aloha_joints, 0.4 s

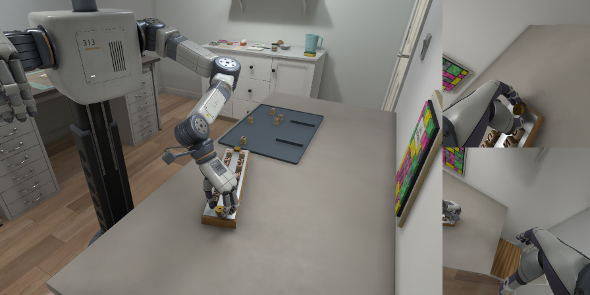R joints 97 74 -62 120 -97 93 -137, 469 -327 1262, 0 0 -100, 100 0 0, 96, tips 15 -12 123, 21 106 124, 4 106 125, -13 107 122, -28 104 102. L joints 73 13 -93 78 38 -70 81, 637 -4 913, 0 0 -100, -100 -8 1, 30, tips 16 -24 125, 24 -68 125, 6 -71 125, -10 -40 66, -21 -39 59. Torso joints 773. Base. Camera 1028 -415 1434, -59 63 -50, 73 69 1
[1.269, 0.230, -1.631, 1.358, 0.663, -1.222, 1.416, 0.32, 0.016, -0.024, 0.125, 0.024, -0.068, 0.125, 0.006, -0.071, 0.125, -0.010, -0.040, 0.066, -0.021, -0.039, 0.059, 1.697, 1.296, -1.080, 2.089, -1.695, 1.626, -2.387, 1.00, 0.015, -0.012, 0.123, 0.021, 0.106, 0.124, 0.004, 0.106, 0.125, -0.013, 0.107, 0.122, -0.028, 0.104, 0.102, 0.773, 0.000, 0.000, 0.000]

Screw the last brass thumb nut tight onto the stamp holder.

[1.225, -0.017, -1.537, 1.046, 0.646, -1.658, 1.928, 0.19, 0.015, -0.030, 0.125, 0.024, -0.064, 0.126, 0.006, -0.064, 0.125, -0.010, -0.040, 0.066, -0.021, -0.039, 0.059, 1.698, 1.294, -1.080, 2.093, -1.696, 1.629, -2.381, 1.00, 0.015, -0.012, 0.123, 0.021, 0.106, 0.124, 0.004, 0.106, 0.125, -0.013, 0.107, 0.122, -0.028, 0.104, 0.102, 0.773, 0.000, 0.000, 0.000]
